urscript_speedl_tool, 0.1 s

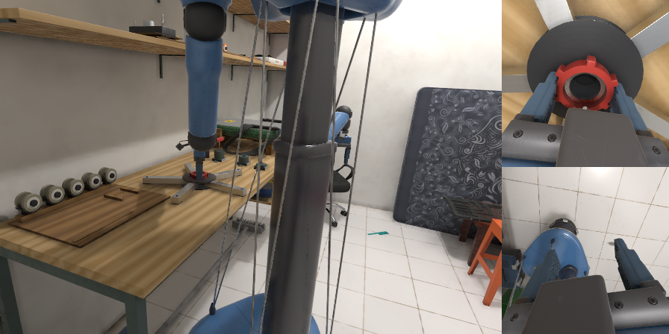R 428 355 1364, 0 100 0, 100 0 -3, 76. L -217 433 1305, 0 100 1, 20 0 -98, 71. Base. Camera 483, 1 29 96, 100 -5 0

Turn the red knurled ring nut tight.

speedl(in_tool([0.000, 0.000, 0.000, 0.00, 0.00, 0.00]), a=5) # right
rq_move(49) # right
speedl(in_tool([-0.004, -0.006, 0.001, 0.00, 0.00, 0.00]), a=5) # left
rq_move(1) # left
set_base([0.000, 0.000, 0.00])
